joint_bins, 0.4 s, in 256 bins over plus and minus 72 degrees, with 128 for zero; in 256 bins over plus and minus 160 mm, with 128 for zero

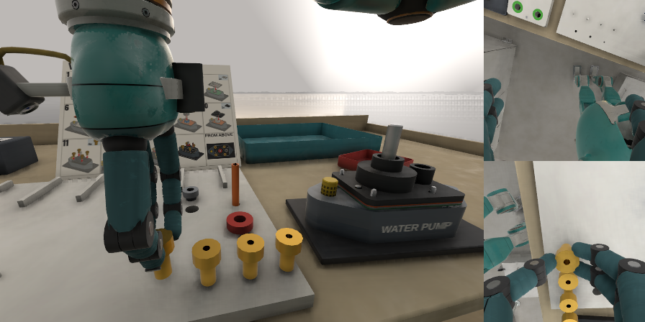R joints 94 45 -72 119 92 -89 110, 348 -50 74, -1 0 -100, 96 -28 -1, 14, tips 0 -16 144, 12 16 146, -12 16 146. L joints 138 85 -83 101 -51 114 -37, 344 275 398, 0 0 -100, 0 -100 0, 126, tips 0 75 145, 12 -74 147, -12 -74 147. Torso joints 473. Base. Head -29 18. Camera 190 -45 188, 83 -45 -31, -48 -88 0

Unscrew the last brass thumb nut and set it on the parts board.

126 128 127 128 126 129 128 0 128 128 128 128 128 128 128 128 128 128 128 128 128 128 128 128 255 128 128 128 128 128 128 128 128 128 128 128 128 128 128 128
